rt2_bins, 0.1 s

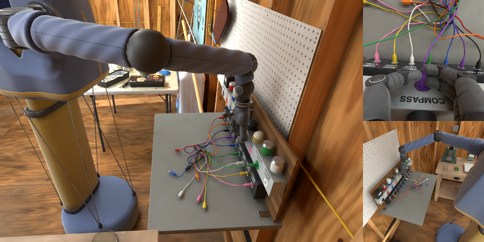R 912 -46 169, 5 3 -100, -34 94 1, 4, tips 0 -15 158, 15 8 160, -15 14 160. Base. Camera 875 -969 837, -21 81 -54, 97 26 1

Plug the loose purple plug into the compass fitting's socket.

0 126 127 128 128 128 128 255 128 123 131 128 133 130 128 132 130 128 128 128
